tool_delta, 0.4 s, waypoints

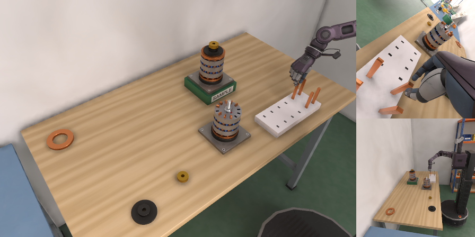R 495 771 951, 0 100 -1, -80 0 -60, 9, tips 13 24 105, 13 55 105, 5 37 62, -8 34 56, -18 32 50. Base. Camera 891, 0 72 69, 100 0 0

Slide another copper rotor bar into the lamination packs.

R500500509500500500498t500503500i500497500m500500500l500500500 B500500500
